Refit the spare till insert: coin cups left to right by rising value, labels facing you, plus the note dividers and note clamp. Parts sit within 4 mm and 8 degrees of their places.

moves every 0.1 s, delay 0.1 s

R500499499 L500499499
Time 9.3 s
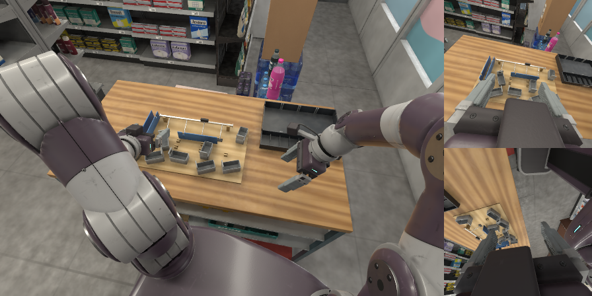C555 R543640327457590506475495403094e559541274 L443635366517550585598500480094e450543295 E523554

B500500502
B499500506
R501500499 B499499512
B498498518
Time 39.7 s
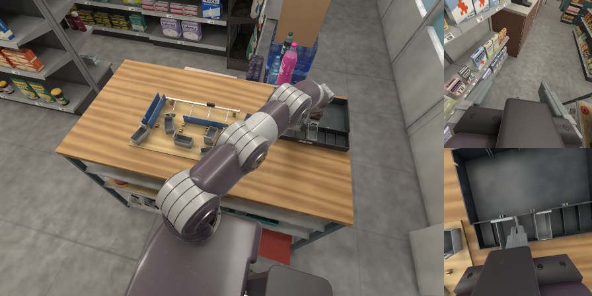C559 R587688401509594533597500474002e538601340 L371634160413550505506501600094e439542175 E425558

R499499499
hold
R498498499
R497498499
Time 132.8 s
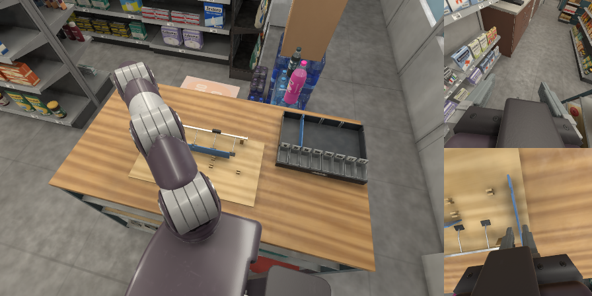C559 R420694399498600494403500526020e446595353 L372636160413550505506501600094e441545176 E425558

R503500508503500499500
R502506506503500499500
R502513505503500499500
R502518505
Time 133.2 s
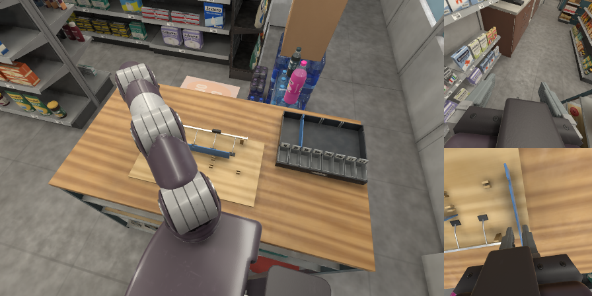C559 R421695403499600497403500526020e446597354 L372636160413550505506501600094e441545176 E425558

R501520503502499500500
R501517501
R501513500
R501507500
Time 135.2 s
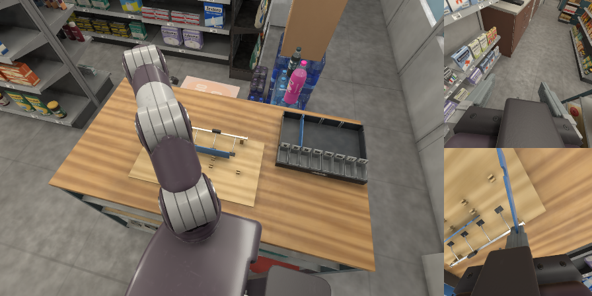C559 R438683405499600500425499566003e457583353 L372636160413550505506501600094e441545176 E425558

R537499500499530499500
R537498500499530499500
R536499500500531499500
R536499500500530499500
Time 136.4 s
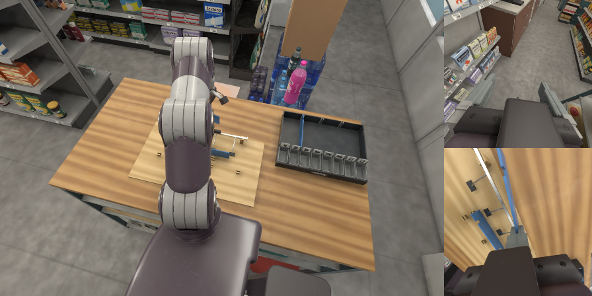C559 R485683406499600500549500587003e484579355 L371636160413550505506501600094e441545176 E425558

R536499500500530500500
R536499501500530500500
R535499500500530499500
R535499500500530499500
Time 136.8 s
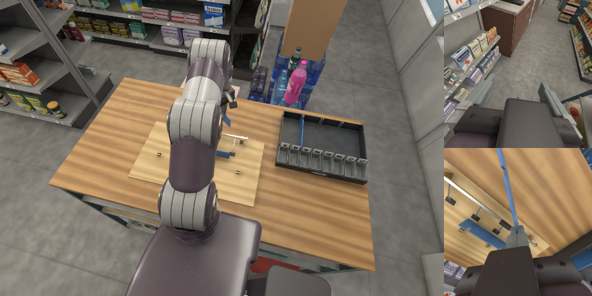C559 R501683406499600500583501556003e493580355 L371636160413550505506501600094e440545176 E425558

R535499501500530500500
R536499500500530500500
R536500500500529499500
R534502500500528499500
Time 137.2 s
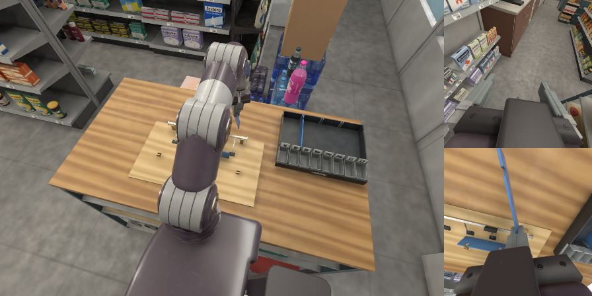C559 R516683406499600500599501514003e501583354 L371636160413550505506501600094e440545176 E425558

R530504500500527499500
R521507500500519500500
R512508500501509500500
R505505499501503499500
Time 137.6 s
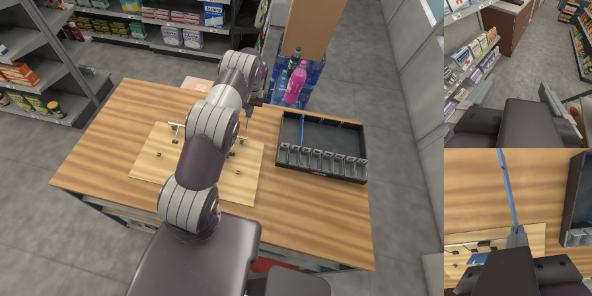C559 R529686407499600499597501477003e508588355 L371636160413550505506501600094e440545176 E425558

hold
R499499499
hold
hold
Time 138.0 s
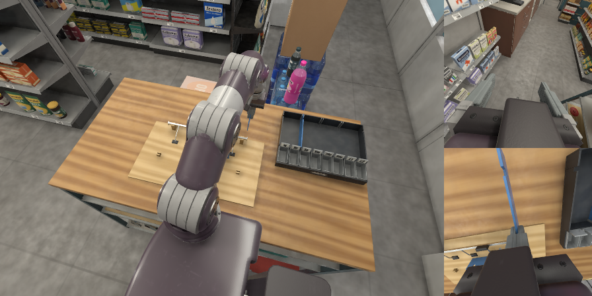C559 R531687406500600500597500475003e509589355 L371636160413550505506501600094e440545176 E425558

hold
hold
R498499499
hold
hold
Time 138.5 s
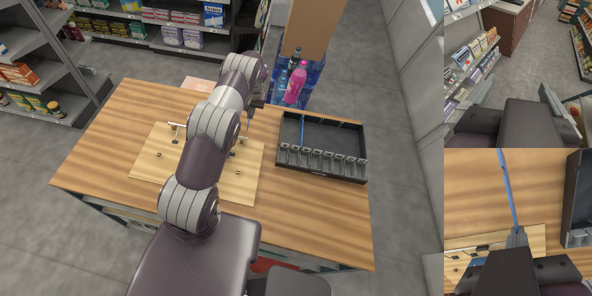C559 R530687406500600500597500475003e509589355 L371636160413550505506501600094e440545176 E425558

hold
B498500500
B491500500
B481500500
B470501500
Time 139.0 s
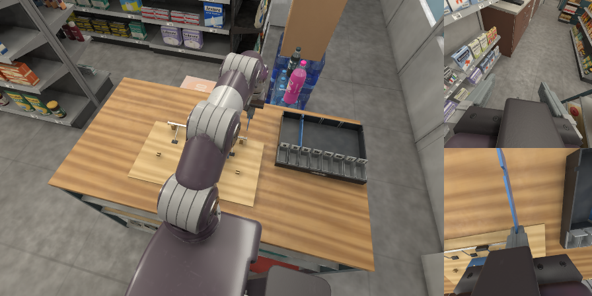C559 R531688406500600500597500475003e510589354 L372636160414550505506501600094e442545176 E425558

R504498498500500501500 B461501500
B452501500
B446501500
B440501500
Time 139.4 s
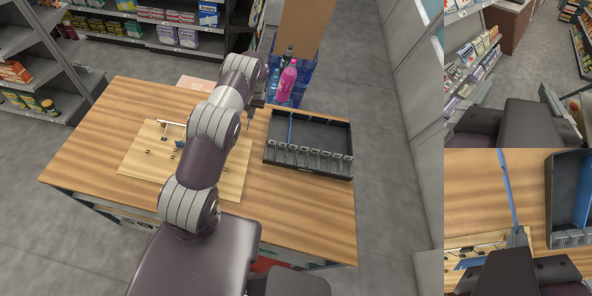C559 R531687406500600500597500475003e510589354 L372636160413550505506501600094e441545176 E425558

B437501501
B435501501
B435501500
B435501500
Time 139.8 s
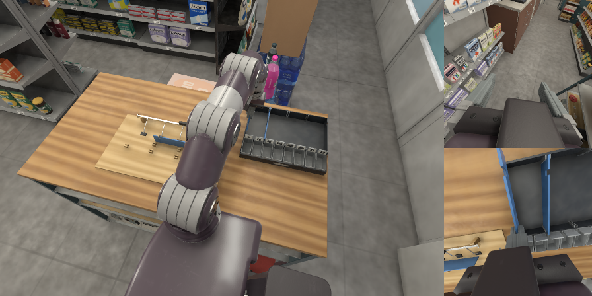C559 R530687407499600500597500475003e509589355 L371636160413550505506501600094e440545176 E425558

B439501500
B444501500
B450501500
B458500500
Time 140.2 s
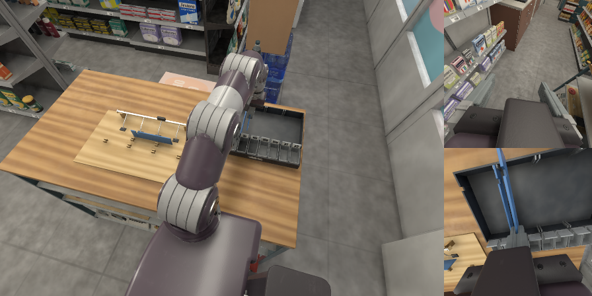C559 R530687407499600500597501475003e508589355 L371636160413549505506501600094e439545177 E425558

B466500500
B476500500
B487501500
hold
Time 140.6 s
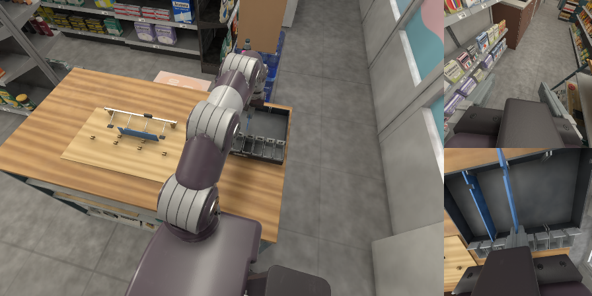C559 R529687407499600500597501475003e507589355 L371636160413549505506501600094e439545177 E425558

hold
hold
hold
hold
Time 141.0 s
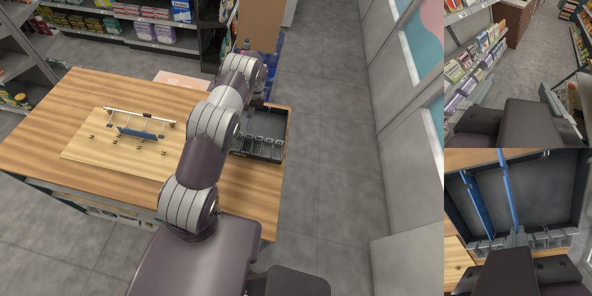C559 R530687407500600500597500475003e509589355 L371636160413550505506501600094e441545176 E425558

hold
hold
hold
hold
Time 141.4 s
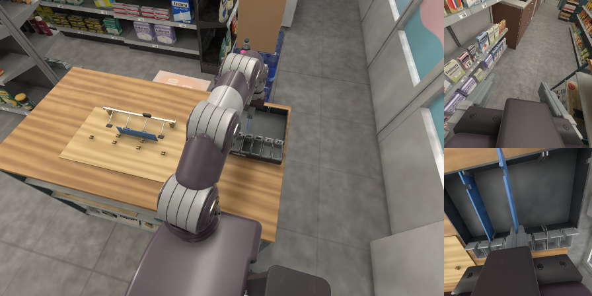C559 R530687407499600500597501475003e509589355 L371636160413550505506501600094e440545176 E425558

hold
hold
hold
hold
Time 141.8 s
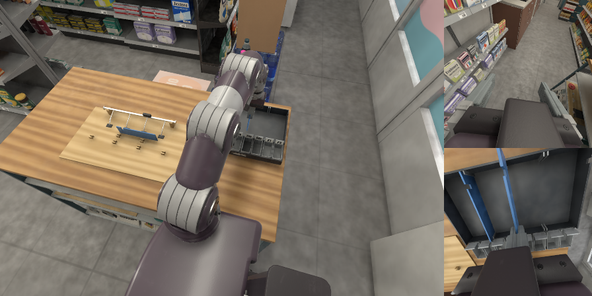C559 R530687407499600500597500475003e509590355 L371636160413550505506501600094e440545176 E425558

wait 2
R496506499 Le505504507
R494513499
R494515499
R495511500501501500500
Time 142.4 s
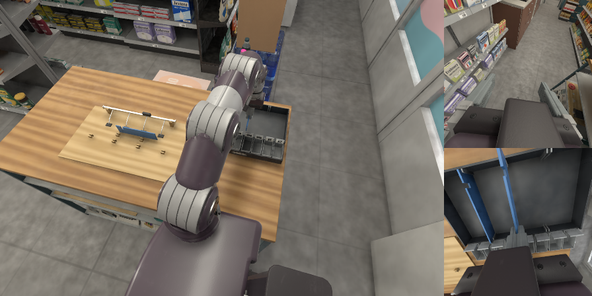C559 R529688407499600500597500475003e508590355 L371634160413550505506501600094e442544178 E425558

R497510500
R499508500
R500507500
R500507500
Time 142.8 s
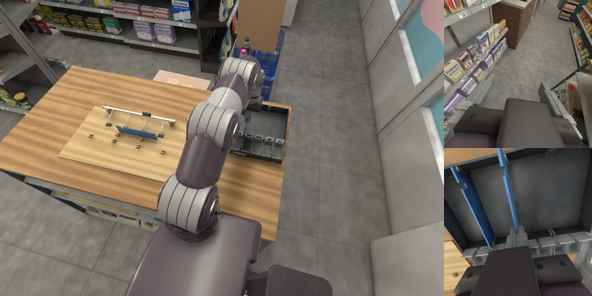C559 R528694407499600501597501474003e508593356 L371634160413550505506501600094e442544178 E425558

R500509500
R499511500500500499500
R499512499
R499513498
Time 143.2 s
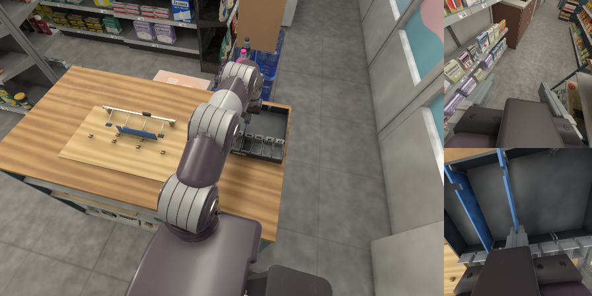C559 R528698407500600500597500474003e508597357 L371634160413550505506501600094e442544178 E425558

R500511499
R500509499
R499505499
R499503499
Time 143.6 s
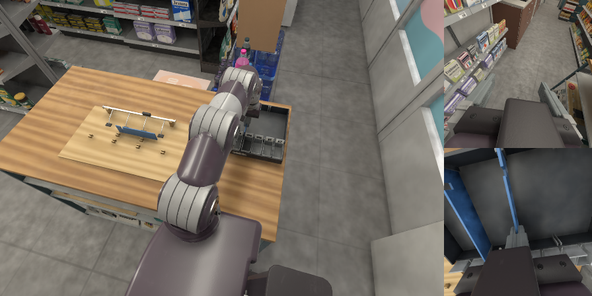C559 R528703407500600500597500474003e508602357 L371634160413550505506501600094e442544178 E425558

hold
hold
hold
R499499499500500500511
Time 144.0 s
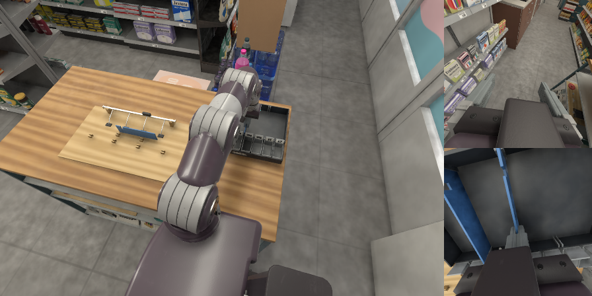C559 R528704407500600501597500474003e509602358 L371634160413550505506501600094e442544178 E425558

R499497499
R499487499
R499475499500500500506
R494461499500499500500
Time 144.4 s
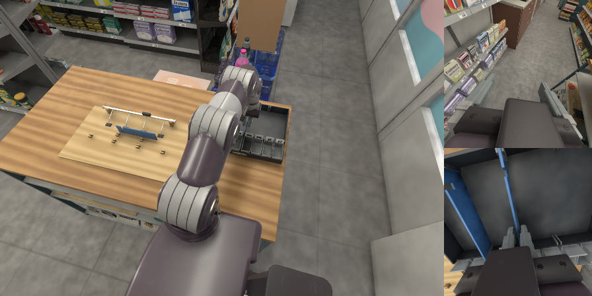C559 R528701407500600501597500474020e508600357 L371634160413550505506501600094e442544178 E425558

R485455498500496501500
R470466496500490502500
R457482495500484503500
R450493495501482504500
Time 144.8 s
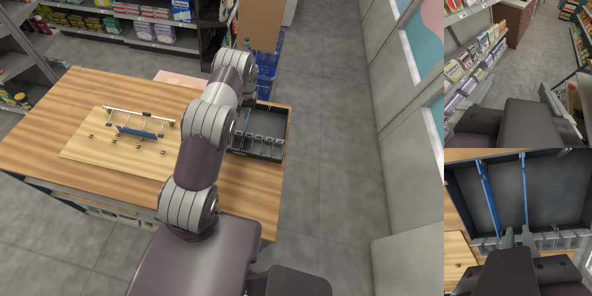C559 R519686407499600502599502484020e504586355 L371634160413550505506501600094e442544178 E425558

R448497495501481504500
R448499494501481504500
R449499494502481505500
R449499494503481505500
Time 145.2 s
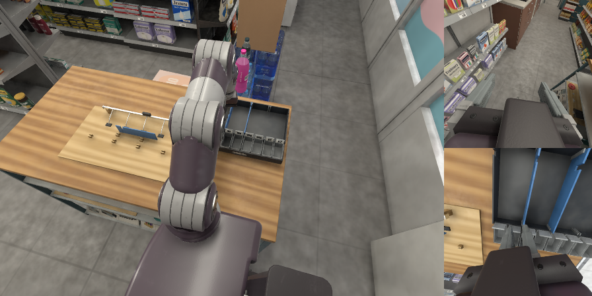C559 R497685405493600503599507512020e494580354 L371634160413550505506501600094e442544178 E425558

R449499494503481504500
R448499494503481504500
R448499495503481504500
R449499495504481504500
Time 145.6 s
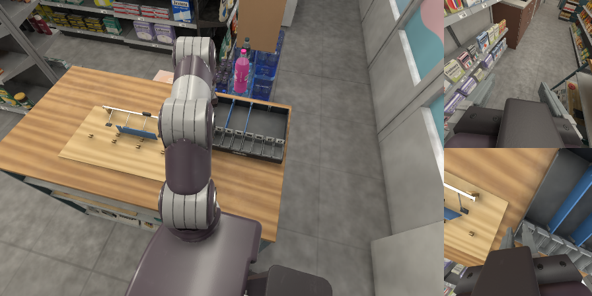C559 R476685403486599505592511539020e484578354 L371634160413550505506501600094e442544178 E425558

R449499494504481504500
R449499494504481504500
R448499495504481504500
R449499495505481504500
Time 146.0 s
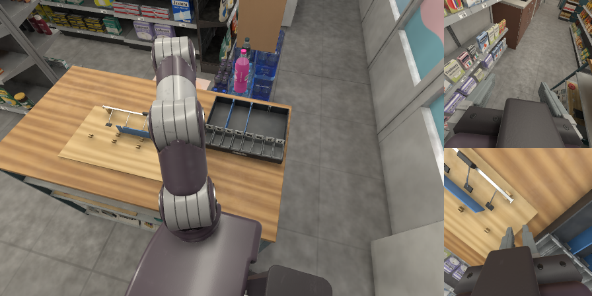C559 R454685402481598506577512563020e473577352 L372634160413550505506501600094e442544178 E425558

R449499495506481504500
R449499495506482504500
R449499494506482503500
R449499494506481503500
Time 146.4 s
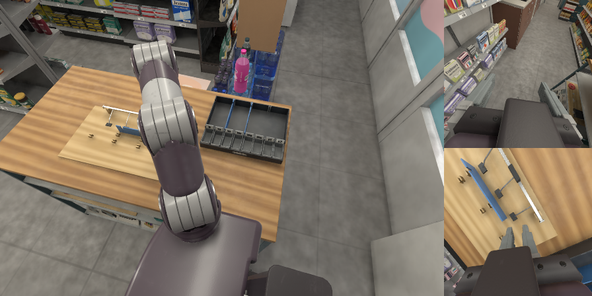C559 R432685400475596507557509582020e462579350 L372634160413550505506501600094e442544178 E425558

R450500495506481503500
R451504496506482504500
R456510496506484504500
R471514497505489503500
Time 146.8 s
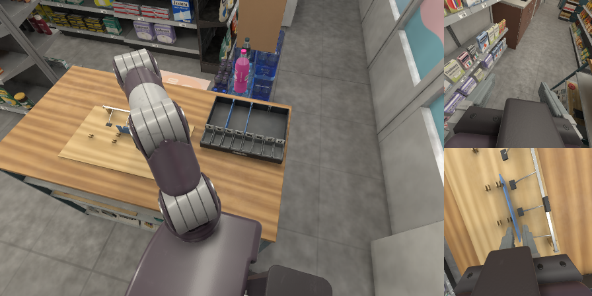C559 R411686398469595508533503595020e452583349 L372634160413550505506501600094e442544178 E425558

R486515498
R496509499501499501500
hold
R500499499
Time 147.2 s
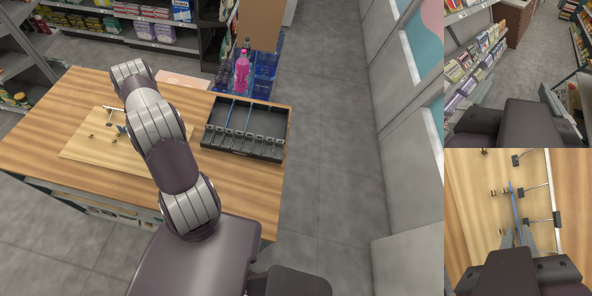C559 R406691398467594509526500597020e448589349 L372634160413550505506501600094e442544178 E425558

hold
hold
hold
R502499499
hold
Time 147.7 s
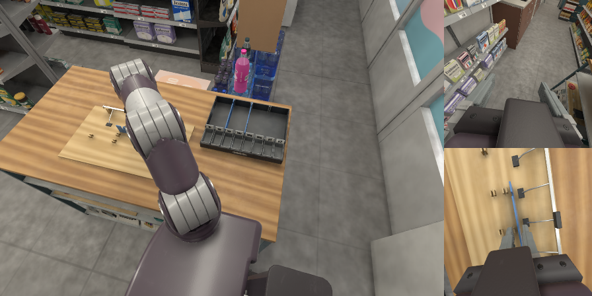C559 R406692398467594509526500597020e448589349 L372634160413550505506501600094e442544178 E425558

hold
hold
R502505499
R502512499
R502517499
